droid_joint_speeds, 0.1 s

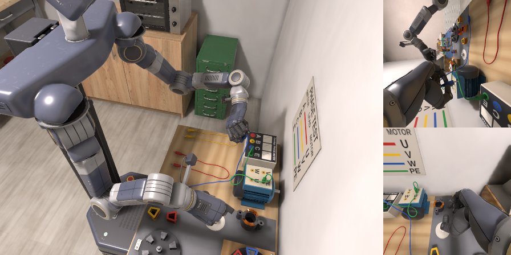R joints 36 22 -20 114 31 -88 30, 507 -220 1009, 20 54 -82, 94 -34 0, 9, tips 17 30 106, 18 64 108, 6 44 74, -10 41 66, -21 39 60. L joints 31 43 -44 80 85 -77 -119, 562 50 998, 63 -47 -62, 55 83 -8, 1, tips 18 -36 106, 19 -57 108, 6 -45 62, -10 -43 56, -22 -41 51. Torso joints 612. Base. Camera 498 -592 1743, -14 66 -74, 97 23 1

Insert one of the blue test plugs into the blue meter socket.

[0.00, 0.01, 0.00, 0.01, 0.01, -0.02, 0.01, 0.91, 0.000, 0.000, 0.000, 0.000, 0.000, 0.000, 0.000, 0.000, 0.000, 0.000, 0.000, 0.000, 0.000, 0.000, 0.000, 0.10, 0.04, 0.21, -0.98, 0.62, -0.18, -1.53, 1.00, 0.000, 0.000, 0.000, 0.000, 0.000, 0.000, 0.000, 0.000, 0.000, 0.000, 0.000, 0.000, 0.000, 0.000, 0.000, -0.005, 0.000, 0.000, 0.00]
